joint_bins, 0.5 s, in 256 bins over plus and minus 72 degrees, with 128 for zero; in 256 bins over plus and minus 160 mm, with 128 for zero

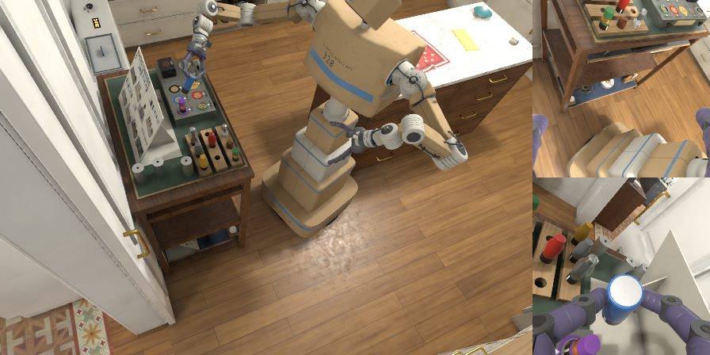R joints 47 52 -10 71 -69 8 91, 570 -379 1141, 69 61 -38, 68 -37 64, 24, tips 0 -18 145, 0 22 146. L joints 55 68 -28 129 -73 18 -150, 354 221 1148, 26 -69 -67, -61 -66 44, 126, tips 0 75 146, 0 -74 147. Torso joints 589. Base. Camera 1156 627 2224, -40 -35 -85, -75 65 8

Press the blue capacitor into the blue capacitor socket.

136 131 127 115 127 113 149 18 128 128 128 128 128 128 128 128 128 128 128 128 128 255 128 128 128 128 128 128 128 128 128 128
